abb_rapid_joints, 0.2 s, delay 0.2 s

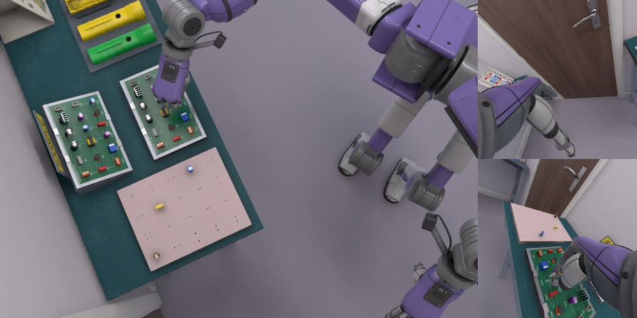R joints 140 112 -103 90 108 -58 -39, 368 -590 847, 5 1 -100, 98 18 5, 1, tips 16 34 125, 16 57 126, 7 43 69, -10 41 61. L joints 123 22 -58 113 60 -115 74, 502 19 1021, 0 0 -100, -100 0 0, 96, tips 15 12 123, 21 -106 124, 4 -106 125, -13 -107 122. Torso joints 300. Base. Camera 639 -280 2048, -18 -9 -98, -53 85 2
T_ROB_R: MoveAbsJ [139.9,112.0,-103.4,89.8,107.9,-57.9,-38.6], vmax, fine, tool0;
T_ROB_R: g_MoveTo 1.5;
T_ROB_R: Set_thumb [15.8,33.8,124.6];
T_ROB_R: Set_index [15.9,57.0,125.8];
T_ROB_R: Set_middle [6.7,43.4,68.9];
T_ROB_R: Set_ring [-10.2,41.1,60.6];
T_ROB_L: MoveAbsJ [122.6,21.5,-58.3,113.1,60.1,-115.4,74.4], vmax, fine, tool0;
T_ROB_L: g_MoveTo 96.0;
T_ROB_L: Set_thumb [15.1,12.0,123.1];
T_ROB_L: Set_index [21.1,-105.7,124.2];
T_ROB_L: Set_middle [4.0,-106.3,125.3];
T_ROB_L: Set_ring [-12.5,-106.8,121.6];
Set_torso [299.7];
Set_base [0.0,0.0,0.0];

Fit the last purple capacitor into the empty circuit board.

T_ROB_R: MoveAbsJ [140.8,111.9,-106.9,89.2,108.3,-56.0,-40.5], vmax, fine, tool0;
T_ROB_R: g_MoveTo 0.0;
T_ROB_R: Set_thumb [16.7,39.9,123.0];
T_ROB_R: Set_index [16.7,50.9,124.2];
T_ROB_R: Set_middle [6.6,43.3,68.7];
T_ROB_R: Set_ring [-10.2,41.1,60.5];
